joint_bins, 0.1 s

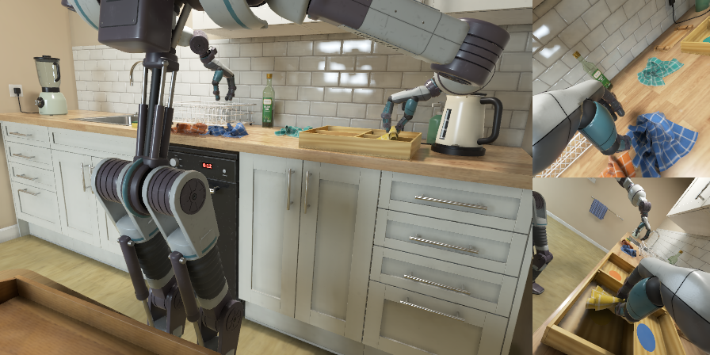R joints 57 61 -47 76 122 -83 -86, 639 -427 1001, 0 25 -97, 1 97 25, 0, tips 20 45 154, 29 65 155, 6 65 156. L joints 122 65 -124 111 68 -43 42, 680 323 1084, 1 1 -100, -97 26 0, 45, tips 22 -25 153, 30 -91 154, 6 -91 155. Torso joints 552. Base. Camera -654 -606 1128, 86 45 -25, 47 -88 3

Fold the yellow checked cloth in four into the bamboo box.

127 128 128 127 128 128 126 0 128 128 128 128 128 128 128 128 128 128 128 128 128 128 128 128 98 128 128 128 128 128 128 128 128 128 128 128 128 128
